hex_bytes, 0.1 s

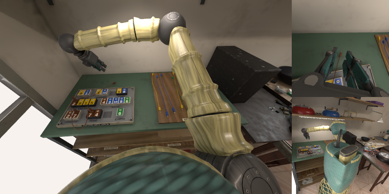R -315 351 632, 23 83 51, 94 -6 -33, 26. Base. Head -22 46. Camera 528, 0 72 69, 100 0 0

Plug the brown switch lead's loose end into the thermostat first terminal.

7CD8398FB7E38C7854C49800800800800800
